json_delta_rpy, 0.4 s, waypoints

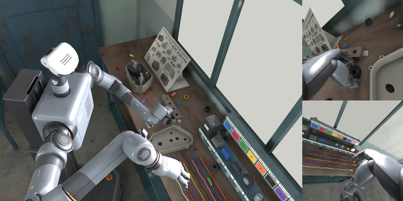R 516 -300 450, 0 0 -100, 100 0 0, 96, tips 17 -13 122, 29 106 123, 6 107 125, -18 107 121. L 527 286 16, 1 0 -100, -36 -93 -1, 46, tips 16 -14 124, 26 -76 125, 6 -76 125, -13 -40 67. Base. Camera 451 -707 1303, -2 66 -75, 99 9 5

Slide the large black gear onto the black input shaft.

{"right": {"position": {"x": 0.9, "y": 0.2, "z": -0.5}, "rotation": {"roll": -0.1, "pitch": 0.0, "yaw": 0.0}}, "left": {"position": {"x": 0.2, "y": 0.8, "z": -3.1}, "rotation": {"roll": 0.1, "pitch": 0.1, "yaw": 0.1}, "grip": 0.25, "thumb": {"thumb_x": 1.0, "thumb_y": -3.6, "thumb_z": 0.0}, "index": {"index_x": -0.9, "index_y": 10.4, "index_z": -0.1}, "middle": {"middle_x": 0.0, "middle_y": 7.2, "middle_z": -0.3}, "ring": {"ring_x": 0.0, "ring_y": 0.0, "ring_z": 0.1}}, "base": {"forward": 0.2, "left": 0.0, "turn_left": 0.0}}
